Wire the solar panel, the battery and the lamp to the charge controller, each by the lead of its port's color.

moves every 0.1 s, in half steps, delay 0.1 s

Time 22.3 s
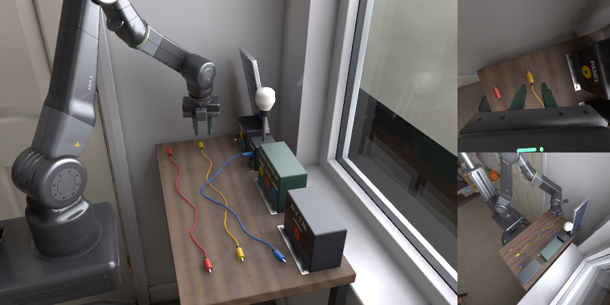C531 R482655534497597525599500512030e434532475

R487518513502476499500
R494510505500488500500
R497504500
hold
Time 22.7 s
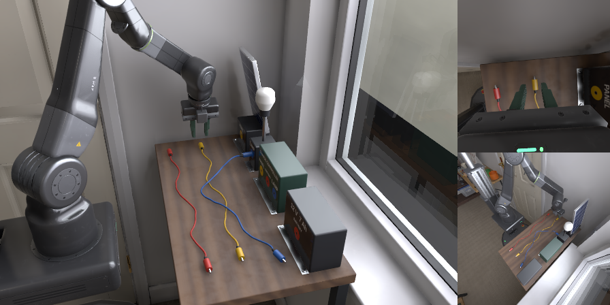C531 R480657536494597525597500524030e436534478

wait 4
R500500497
hold
R500498497
hold
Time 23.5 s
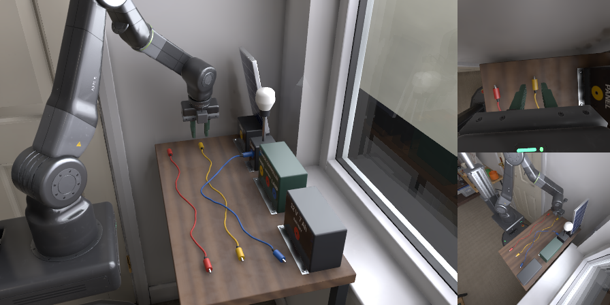C531 R480658536494597525597500523030e436534478

hold
R499502498
R500508497
R500522497
R502536496
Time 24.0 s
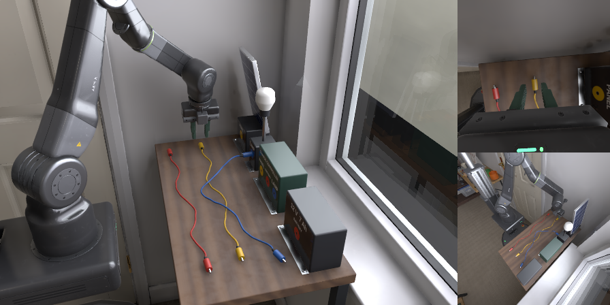C531 R480659536494597525597500524030e436534478

R502542496
R502538496
R501526494
R499514496
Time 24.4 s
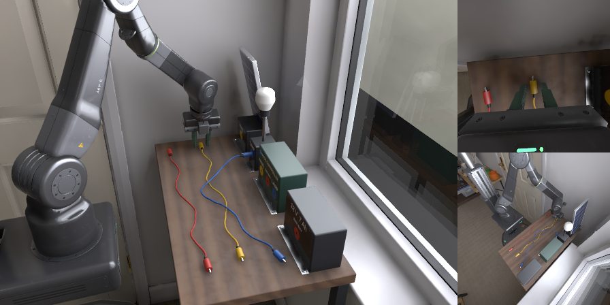C531 R481668535494597525597500523030e440538483

hold
R499500498
R500498497500500500469
hold
hold
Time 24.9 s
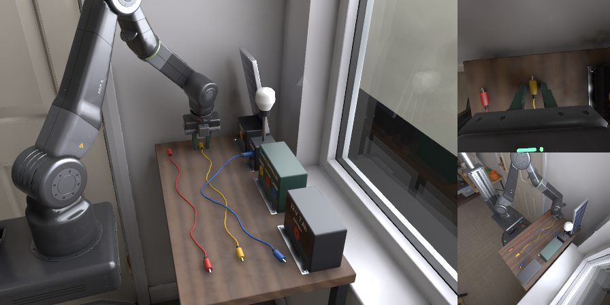C531 R481669535494597525597500523030e440539484

hold
hold
hold
hold
